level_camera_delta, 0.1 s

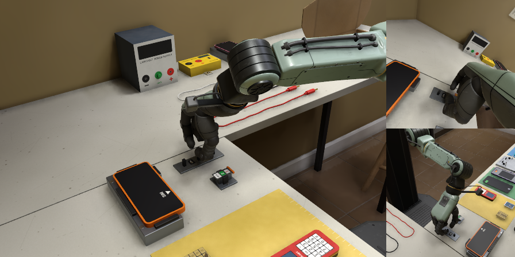R -20 436 618, -14 99 -5, -41 -2 91, 7, tips 22 37 129, 24 75 131, 8 52 89, -13 48 80. Camera 461, -3 52 85, 100 6 0

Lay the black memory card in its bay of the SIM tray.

R490510497502500497499t500500500i500500500m500500499r500500499
